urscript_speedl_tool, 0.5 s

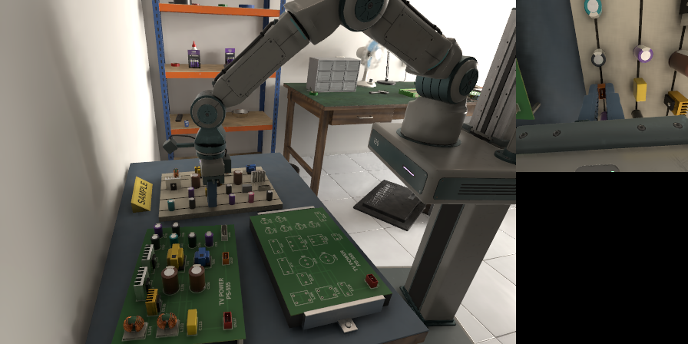R -96 393 615, 0 100 -1, -24 1 97, 10. Camera 423, 2 45 89, 100 -4 0

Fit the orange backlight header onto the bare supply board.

speedl(in_tool([-0.052, -0.040, -0.104, 0.00, 0.01, 0.51]), a=5)
rq_move(255)
